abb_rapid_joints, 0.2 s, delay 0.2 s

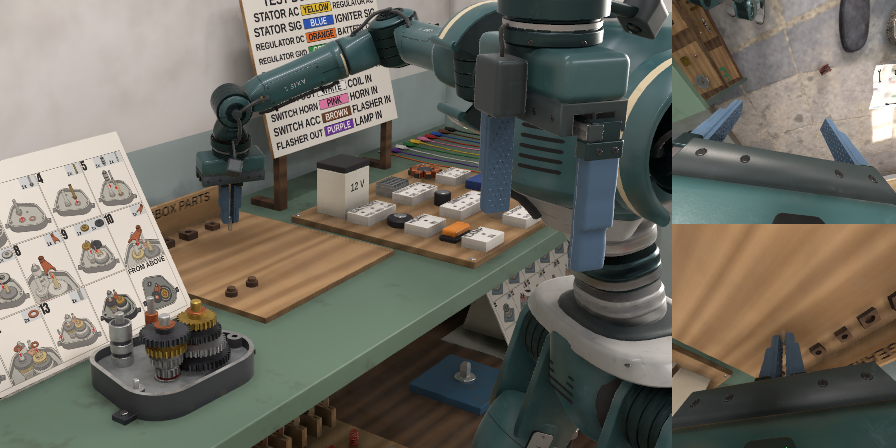R joints 82 92 -102 88 -100 69 -94, 339 -618 75, 1 -18 -98, 100 7 0, 7. L joints 0 124 13 93 125 -99 10, 363 447 417, 0 0 -100, 0 100 0, 110. Torso joints 455. Base. Camera 696 994 635, -31 -89 -33, -95 33 0
T_ROB_R: MoveAbsJ [81.9,92.0,-102.4,87.9,-100.0,68.6,-94.3], vmax, fine, tool0;
T_ROB_R: g_MoveTo 6.7;
T_ROB_L: MoveAbsJ [-0.2,124.0,13.4,93.3,125.2,-99.0,10.4], vmax, fine, tool0;
T_ROB_L: g_MoveTo 110.0;
Set_torso [454.9];
Set_base [0.0,0.0,0.0];

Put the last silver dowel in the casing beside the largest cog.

T_ROB_R: MoveAbsJ [80.2,87.9,-99.7,102.5,-105.2,73.4,-77.1], vmax, fine, tool0;
T_ROB_R: g_MoveTo 0.0;
